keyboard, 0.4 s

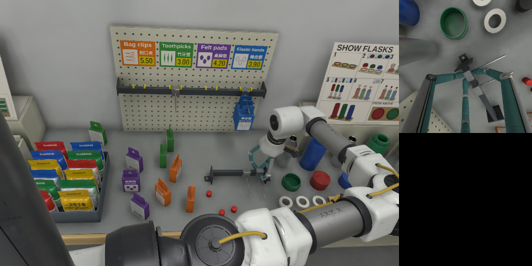R 297 873 683, -1 99 15, -83 7 -55, 20, tips 0 -10 199, 24 14 200, -9 5 200. Base. Camera 925, 6 72 70, 100 -9 0

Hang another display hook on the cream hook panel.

> x20 thumb 0 7 -1 index -9 -5 -2 middle 9 -5 -2
